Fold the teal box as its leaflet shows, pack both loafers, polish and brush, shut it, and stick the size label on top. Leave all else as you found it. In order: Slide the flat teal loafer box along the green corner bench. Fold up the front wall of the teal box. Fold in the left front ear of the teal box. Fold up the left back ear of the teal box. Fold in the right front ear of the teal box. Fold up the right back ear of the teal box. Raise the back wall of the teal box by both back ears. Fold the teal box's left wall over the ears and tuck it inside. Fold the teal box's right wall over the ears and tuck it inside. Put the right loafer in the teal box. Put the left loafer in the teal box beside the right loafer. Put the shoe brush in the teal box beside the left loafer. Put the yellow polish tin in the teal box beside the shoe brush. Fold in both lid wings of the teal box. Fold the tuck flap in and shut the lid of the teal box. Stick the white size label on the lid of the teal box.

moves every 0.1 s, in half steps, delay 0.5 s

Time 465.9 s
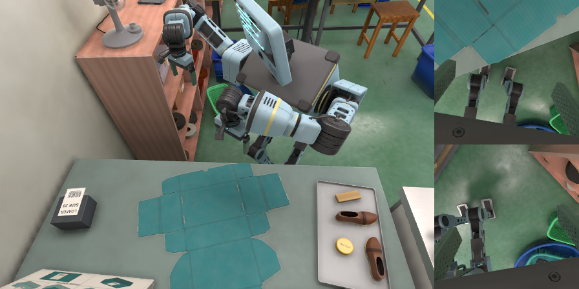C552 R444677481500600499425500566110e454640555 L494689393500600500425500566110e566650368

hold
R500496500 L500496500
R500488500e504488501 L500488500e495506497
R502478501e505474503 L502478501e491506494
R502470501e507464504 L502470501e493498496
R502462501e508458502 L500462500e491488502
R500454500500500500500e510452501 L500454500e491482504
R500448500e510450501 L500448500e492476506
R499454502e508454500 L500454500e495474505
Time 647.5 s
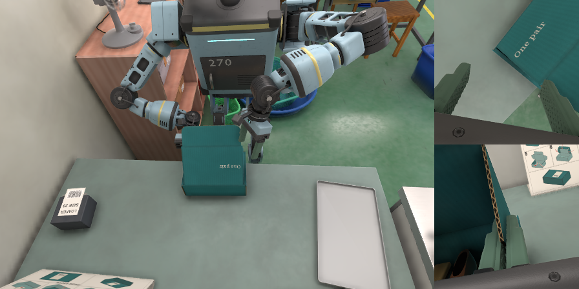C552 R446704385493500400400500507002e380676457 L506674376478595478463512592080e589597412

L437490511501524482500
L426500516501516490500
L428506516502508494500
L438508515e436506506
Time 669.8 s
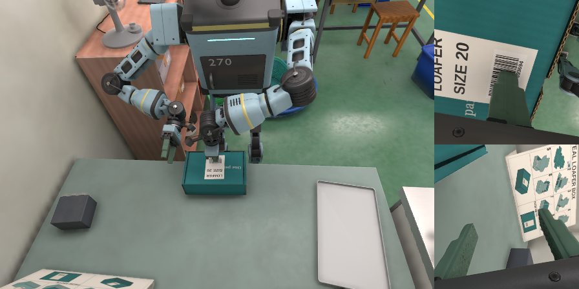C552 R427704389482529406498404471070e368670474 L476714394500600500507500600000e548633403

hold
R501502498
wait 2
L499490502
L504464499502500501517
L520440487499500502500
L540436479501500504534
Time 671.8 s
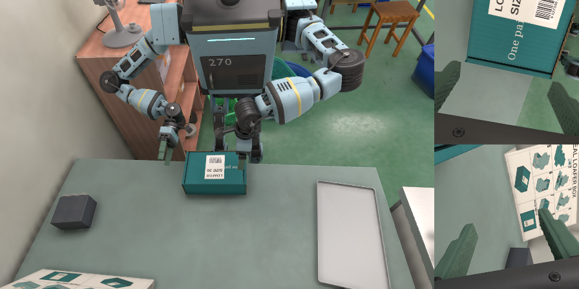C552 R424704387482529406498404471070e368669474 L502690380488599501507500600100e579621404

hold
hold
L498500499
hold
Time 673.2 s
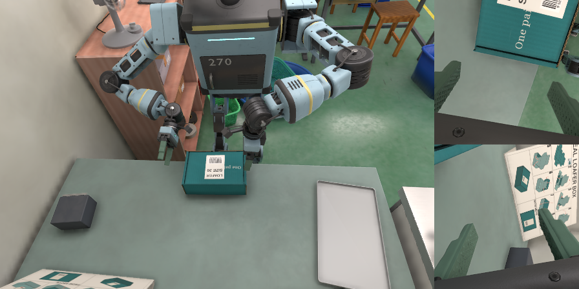C552 R424704387482529406498404471070e368669474 L506688378486599501507500600100e585620405

hold
hold
hold
hold
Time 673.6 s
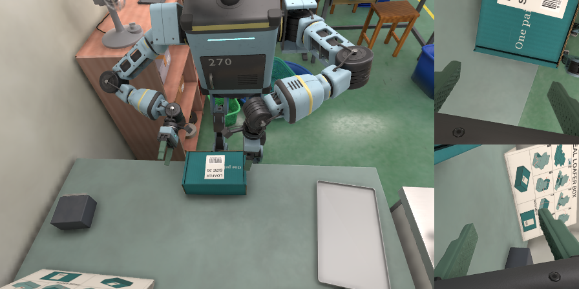C552 R424704387482529406498404471070e368669474 L506688378486599501507500600100e585620405

done
